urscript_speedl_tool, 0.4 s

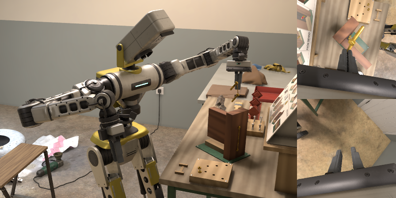R -107 614 1123, 21 95 -22, 47 -30 -83, 24. L 415 521 1634, -7 94 -35, -93 7 37, 2. Base. Camera 1667, 0 33 94, 100 0 0

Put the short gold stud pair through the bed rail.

speedl(in_tool([0.000, 0.000, 0.000, 0.00, 0.00, 0.00]), a=5) # right
rq_move(199) # right
speedl(in_tool([-0.213, -0.061, 0.156, -0.20, 0.77, 0.10]), a=5) # left
rq_move(255) # left
set_base([0.000, 0.000, 0.000])
